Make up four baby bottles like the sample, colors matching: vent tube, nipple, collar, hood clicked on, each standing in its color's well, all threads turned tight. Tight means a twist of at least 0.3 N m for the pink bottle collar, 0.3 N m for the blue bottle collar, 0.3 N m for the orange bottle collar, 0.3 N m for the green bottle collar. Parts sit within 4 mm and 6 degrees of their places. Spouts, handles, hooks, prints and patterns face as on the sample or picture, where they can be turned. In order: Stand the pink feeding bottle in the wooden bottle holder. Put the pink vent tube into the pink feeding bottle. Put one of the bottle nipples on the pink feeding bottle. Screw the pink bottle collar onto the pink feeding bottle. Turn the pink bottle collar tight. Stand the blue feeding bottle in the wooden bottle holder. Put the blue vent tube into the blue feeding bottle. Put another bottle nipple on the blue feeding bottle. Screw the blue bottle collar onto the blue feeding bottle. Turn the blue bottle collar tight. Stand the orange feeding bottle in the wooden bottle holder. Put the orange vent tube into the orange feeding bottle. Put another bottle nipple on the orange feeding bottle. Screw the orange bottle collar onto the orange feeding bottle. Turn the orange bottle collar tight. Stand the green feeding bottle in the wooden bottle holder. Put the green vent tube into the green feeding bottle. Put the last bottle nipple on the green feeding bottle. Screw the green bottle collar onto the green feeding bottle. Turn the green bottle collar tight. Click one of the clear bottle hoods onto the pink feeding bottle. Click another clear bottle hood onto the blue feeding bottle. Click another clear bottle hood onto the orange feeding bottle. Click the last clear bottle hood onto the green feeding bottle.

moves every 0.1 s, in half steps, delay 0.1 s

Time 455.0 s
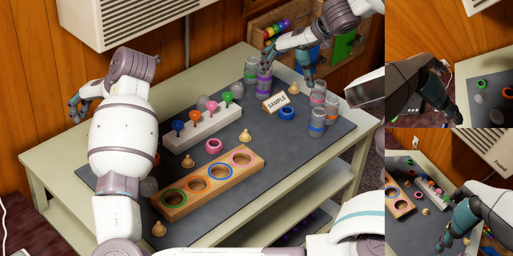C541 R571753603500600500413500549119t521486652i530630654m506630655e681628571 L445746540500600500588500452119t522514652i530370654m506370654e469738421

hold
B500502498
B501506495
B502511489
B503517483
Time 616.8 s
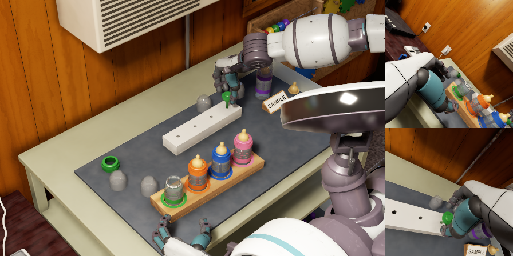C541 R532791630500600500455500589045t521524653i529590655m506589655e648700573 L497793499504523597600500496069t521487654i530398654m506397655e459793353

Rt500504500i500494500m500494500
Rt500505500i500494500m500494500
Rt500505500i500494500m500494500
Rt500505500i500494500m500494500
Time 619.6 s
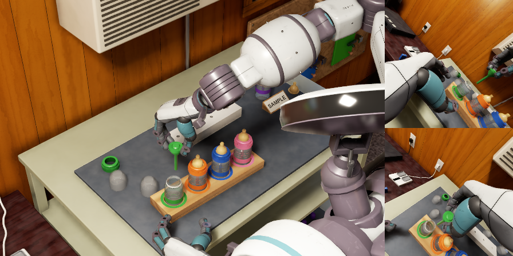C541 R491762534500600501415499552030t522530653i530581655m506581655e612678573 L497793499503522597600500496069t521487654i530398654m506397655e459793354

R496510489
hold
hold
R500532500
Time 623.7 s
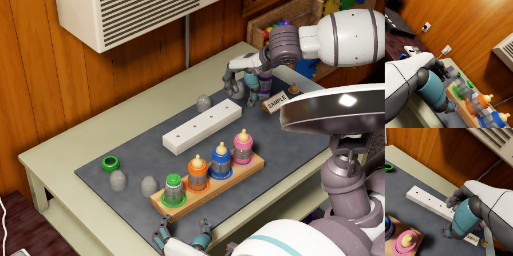C541 R543767601499600499437500577055t521520653i530596655m506596654e674696562 L497793499504522597600500496069t521487654i530398654m506397655e459793353

R572502591502512500500e537516480
R571498594502512500500e529514484
R571502594502512500500e522514487
R570504592500512500500e522510487
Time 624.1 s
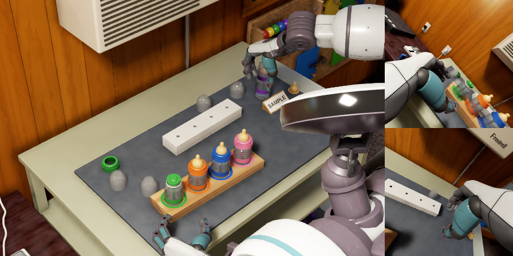C541 R558768620499600499443500582055t521520653i530596655m506596654e681699559 L497793499504522597600500496069t521487654i530398654m506397655e459793354

R572504591502514500500e514508491
R570502592502514500500e511506494
R572502593502512500500e505506497
R571506594500512500500e500502500
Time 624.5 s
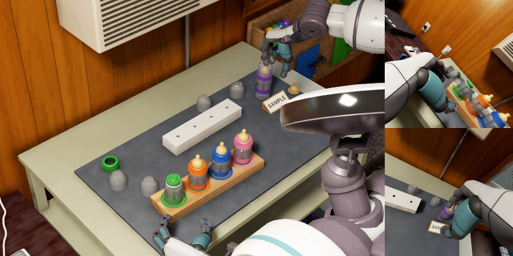C541 R572768639499600499451500587055t521520653i530596655m506596654e683701557 L497793499504522597600500496069t521487654i530398654m506397655e459793354

R570518590502512500500e496504503
R564538583502512498500e489506508
R556562572502512498500e484510511
R540586553502514500500e482510512
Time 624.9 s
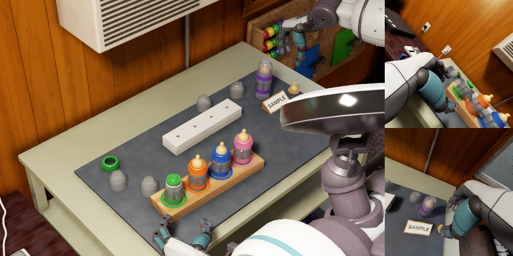C541 R586774657499600499459501591055t521520653i530596655m506596654e681702559 L497793499504522597600500496069t521487654i530398654m506397655e459793354

R525604532502514500500
R509600514502510500500
R503586504502508500500e484526510
R498550500
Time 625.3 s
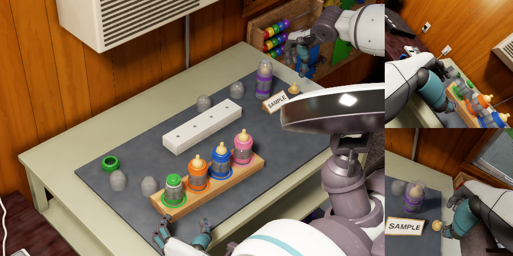C541 R591793664500600499466501594055t521520653i530596655m506596654e677706562 L497793499503523597600500496069t521487654i530398654m506397655e459794354

R500520498
hold
hold
R500524498t500502500i500498500m500499500
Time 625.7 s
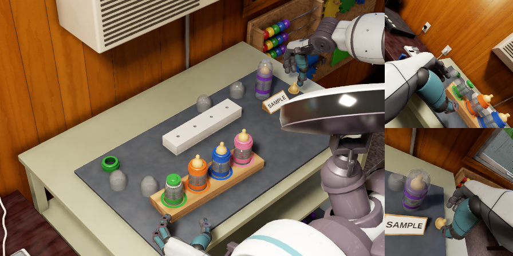C541 R591797664500600500468500595055t521520653i530596655m506596654e676707562 L497793499504522597600500496069t521487654i530398654m506397655e459794354

R500550500t500505500i500495500m500495500
R500558500t500505500i500495500
R500546500t500505500i500495500m500496500
R500530500t500504500i500495500m500496500
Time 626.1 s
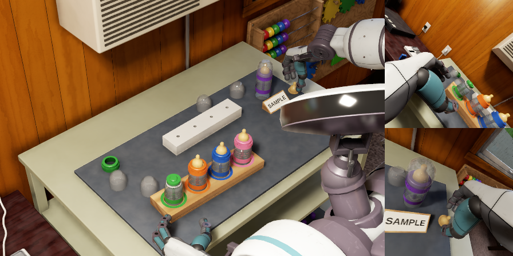C541 R591806664500600500468500595046t521524653i530591655m506592654e674709563 L497794499503523597600500496069t521487654i530398654m506397655e459794354

R500516500t500504500i500495500m500496500
R500506500t500504500i500495500m500496500
Rt500504500i500495500m500496500
Rt500505500i500495500m500496500
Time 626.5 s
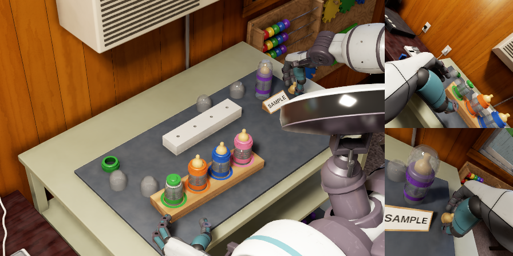C541 R591809664500600500468500595037t522528653i530585655m506587654e673710563 L497793499504522597600500496069t521487654i530398654m506397655e459794354

Rt500505500i500495500m500496500
Rt500506500i500495500m500496501
Rt500506500i500494500m500496501
Rt500507499i500494500m500495500
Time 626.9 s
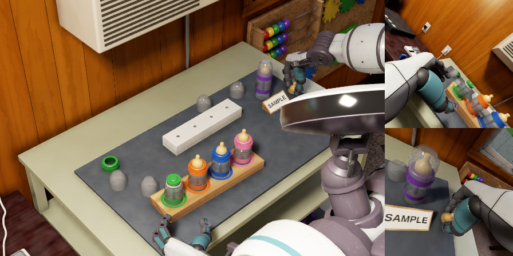C541 R591809663500600500468500595028t522532654i530579655m506582655e673710563 L497793499504522597600500496069t521487654i530398654m506397655e459794354

R498498502t500508499i500494499m500494499
R498470502500498500500t500502499i500500499m500494499
R500436500500496500500m500495500e518484490
R500404500500492500500t500506499i500495499m500499500e525476485
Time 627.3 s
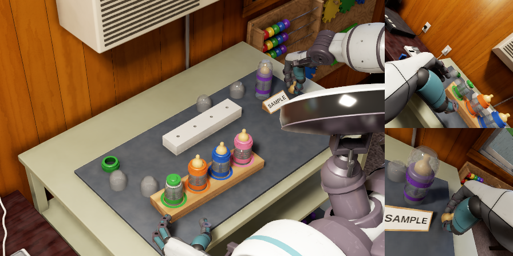C541 R591805664500600500467500594023t521533654i530577655m506577655e675708563 L497794499504523597600500496069t521487654i530398654m506397655e459794354

R500390498500490500500t500507499e527474484
R494386493500488500500m500500499
R489390486498488500500i500496499
R475400470498488500500
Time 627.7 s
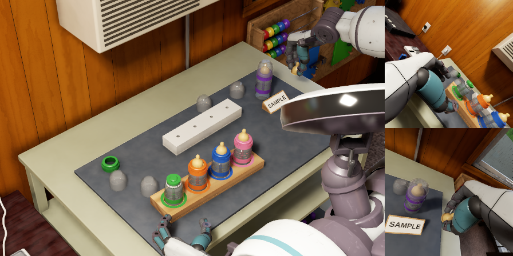C541 R590783663499600500460499592021t521534654i530576655m505577655e681704559 L497793499504522597600500496069t521487654i530398654m506397655e459793353

R459414449500488500500t501506499
R445438430500490500500t501507499i500495499m500498499
R438460419498490500500e507488492
R431482412498488498500
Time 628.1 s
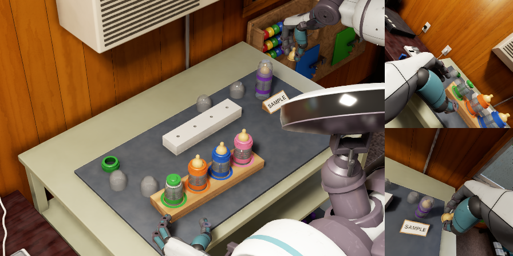C541 R582767651499600500453499588021t521535654i530576655m505577655e684703557 L497793499504522597600500496069t521487654i530398654m506397655e459793354

R428492411498488500500
R428500409498488500500
R430500410498488500500
R430500408500488500500e482490510
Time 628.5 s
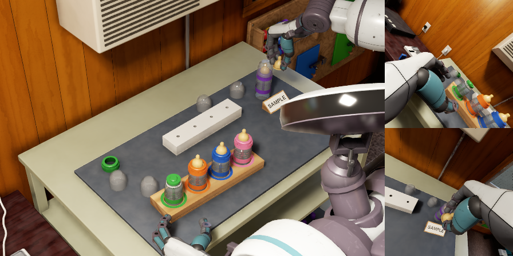C541 R567766633499600500446500584021t521535654i530576655m505577655e683702558 L497793499504522597600500496069t521487654i530398654m506397655e459793354

R430498408500488500500e478486513
R428496409498488500500e478484513
R428498411498488500500e473484516
R430500410498488500500
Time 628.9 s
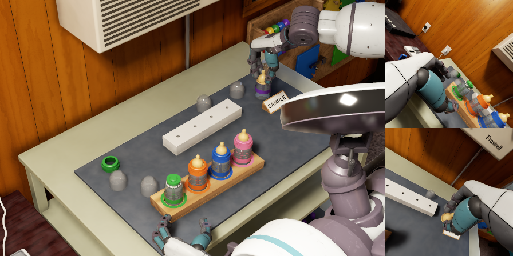C541 R553765614500600500439500579021t521535654i530576655m505577655e678699560 L497794499504523597600500496069t521487654i530398654m506397655e459794354

R430498410498488500500
R430498410498490500500
R428498411498490500500e452482524
R430498408500488500500e444476524
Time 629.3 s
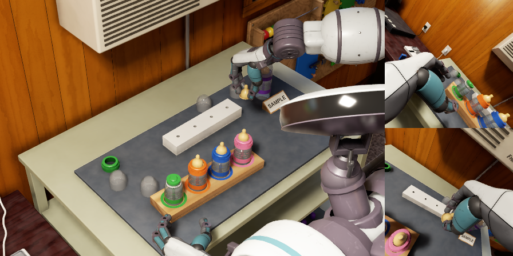C541 R538765595500600500433500574021t521535654i530576655m505577655e669696565 L497793499503523597600500496069t521487654i530398654m506397655e459794354

R430498408500488500500e442478524
R430500408498488500500e433478524
R428498411498488500500e432478524
R430498410498488500500e423478522
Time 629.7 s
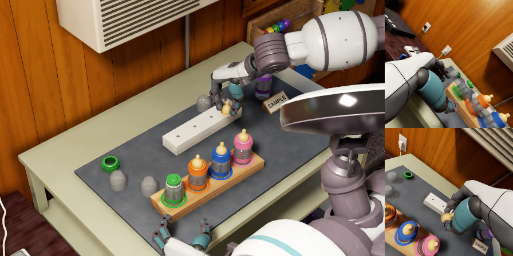C541 R524764576500600500427500568021t521535654i530576655m505577655e655691570 L497793499503522597600500496069t521487654i530398654m506397655e459793354

R430498408500488500500e419478521
R430498410500488500500e412480518
R428498409498488502500e409478515
R428498411498488502500
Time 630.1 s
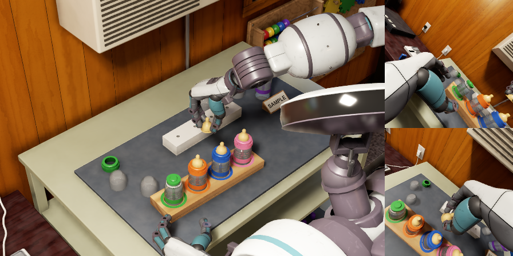C541 R509764557500600500421500562021t521535654i530576655m505577655e637687574 L497793499503522597600500496069t521487654i530398654m506397655e459794354

R430504410500488500500
R433520412500488500500e397494507
R438534419498490500500
R455552440498490500500
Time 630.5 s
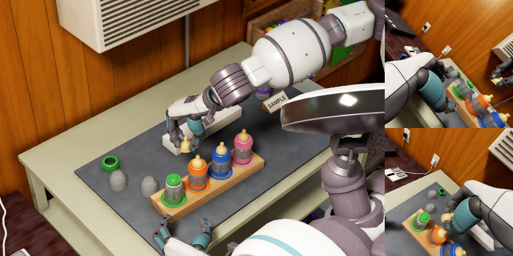C541 R495766539500600500416500555021t521535654i530576655m505577655e615685575 L497793499503523597600500497069t521487654i530398654m506397655e459794354

R472560465500492500500
R489544486500494502500
hold
hold
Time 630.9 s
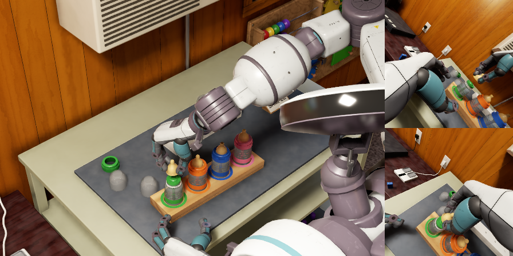C541 R490776532500600500414500551021t521535654i530576655m505577655e609691576 L497794499503523597600500496069t521487654i530398654m506397655e459793354

hold
R500514500e498500500
R500530502
R500532502
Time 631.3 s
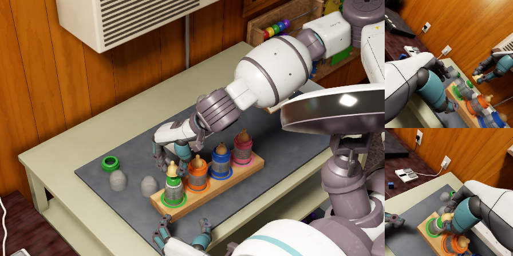C541 R490777532500600500414500550021t521535654i530576655m505577655e608691576 L497793499503522597600500496069t521487654i530398654m506397655e459793354

R500524500
R500514498
hold
R500502500
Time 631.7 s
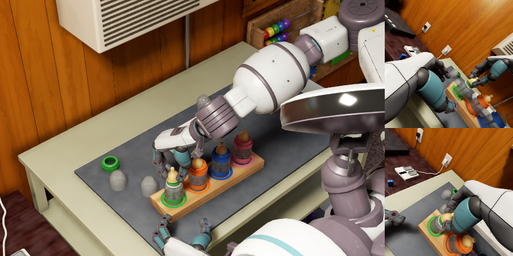C541 R490782532500600500414500551021t521535654i530575655m505577655e608694576 L497793499504523597600500496069t521487654i530398654m506397655e459793354

hold
hold
hold
hold
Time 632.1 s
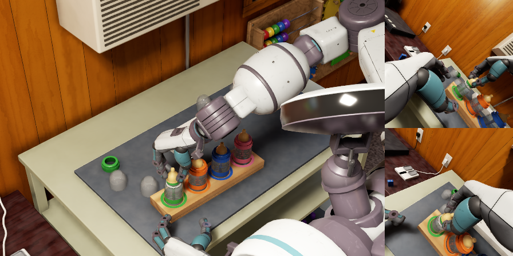C541 R490782532500600500414500550021t521535654i530575655m505577655e608694576 L497793499504523597600500496069t521487654i530398654m506397655e459793354

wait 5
Rt502506499
R500502500500498500500t501503500i500498500m500499500
Rt499500500i500501500m500501500
Rt499500500
Rt500499500i500501500
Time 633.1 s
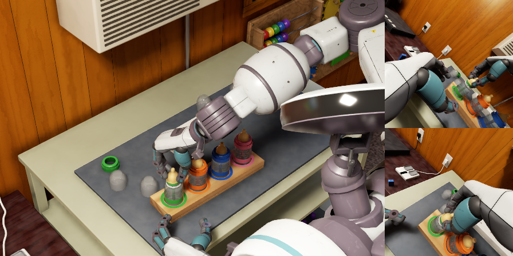C541 R490782532499600500413500550023t521534654i530576656m505577655e608694576 L497793499504522597600500496069t521487654i530398654m506397655e459793354

Ri500501500m500502500
Rt500498500i500502500m500503500
R500494500t500495499i500507499m500506500
R500468500t500493499i500511499m500508500
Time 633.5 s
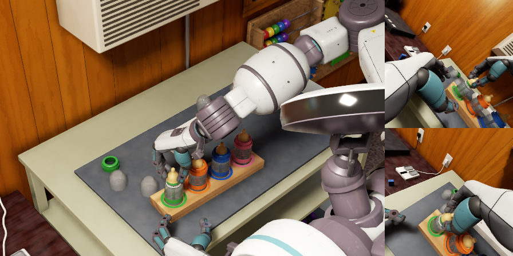C541 R490782532500600500413500550026t521532654i530578655m505580655e608694576 L497793499504523597600500496069t521487654i530398654m506397655e459793354

R497440505500502500500t500492499i500512499m500510500e505460493
R481424516500500500500t500491500i499511500m500510500e502450491
R461430530500496500500t501491500i499510500m501510500e490458490
R441472549500494498500t501490500i500510500m501510500e474484495
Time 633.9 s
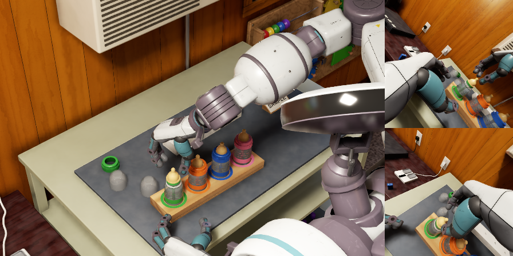C541 R488770535499600500413499550050t521522653i530592654m505592655e609686575 L497793499504523597600500496069t521487654i530398654m506397655e459794354

R427516562500494500500t500491500i500510500m500510500e459510498
R426552564500494500500e453530502
R429562562500494500500t500498500i500503500e449536500
R431562559500494502500m500501500e451540500
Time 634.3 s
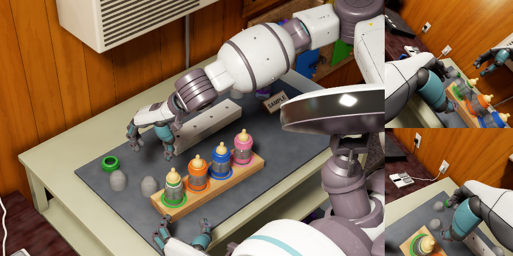C541 R473773547501600500411501546070t521512653i530603654m506603655e599689574 L497794499503523597600500496069t521487654i530398654m506397655e459794354

R430564557500494502500e451542498
R430568557500494502500e446542495
R431568559500494502500e445544493
R431566559500494502500e441548490
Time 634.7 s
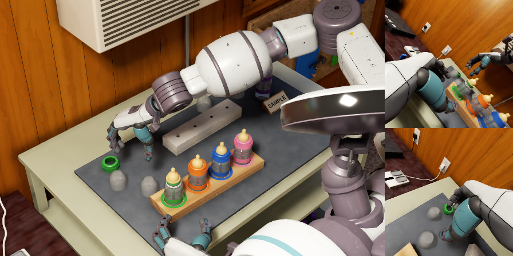C541 R459786559501600499409501542070t521512653i530603654m506604655e587697573 L497793499503523597600500497069t521487654i530398654m506397655e459793354

R434566557502494502500e442546487
R439556551502496502500e444540485
R450548543502496502500e456538487
R471530526e472526492
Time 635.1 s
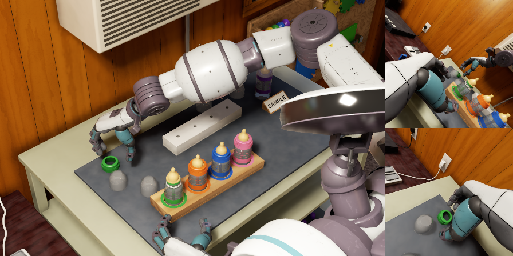C541 R445798570501600500407501538070t521512653i530603654m506604655e575706570 L497793499503523597600500496069t521487654i530398654m506397655e459794354

R490512510e493510497
R500502500500500502500e500500500
Re504502501
hold
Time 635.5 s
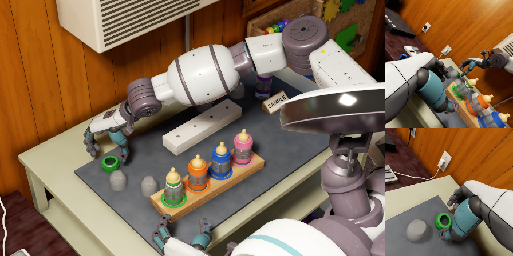C541 R443800572500600500407500537070t521512653i530603654m506604655e574707570 L497793499503522597600500496069t521487654i530398654m506397655e459793354

hold
R500502500
hold
hold
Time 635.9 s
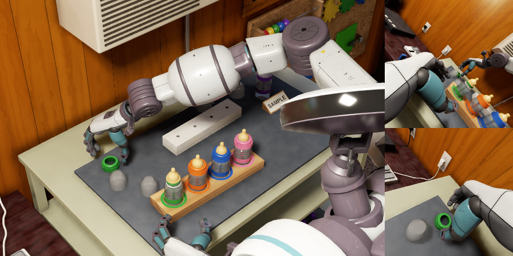C541 R443801572500600500407500537070t521512653i530603654m506604655e575707570 L497793499504523597600500496069t521487654i530398654m506397655e459793354

hold
R500502500
hold
hold
hold
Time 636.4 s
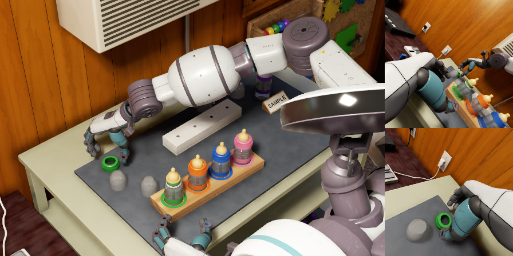C541 R443801572500600500407500537070t521512653i530603654m506604655e575707570 L497793499504523597600500496069t521487654i530398654m506397655e459793354

R500520500t500504500i500496500m500496500
R500540498t500505500i500495500m500495500
R500544498t500505500i500495500m500495500e493524497
R500530500t500504500i500495500m500495500e493510497
R500514500t500504500i500495500m500495500e498504498
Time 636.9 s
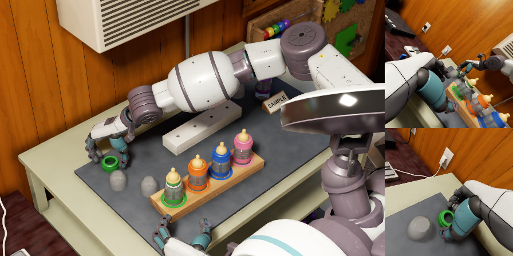C541 R443808572500600500407500537060t521517653i530598654m506598655e573711569 L497794499504523597600500496069t521487654i530398654m506397655e459793354

Rt500504500i500495500m500495500
Rt500504500i500495500m500495500
Rt500504500i500495500m500495500
Rt500504500i500495500m500495500
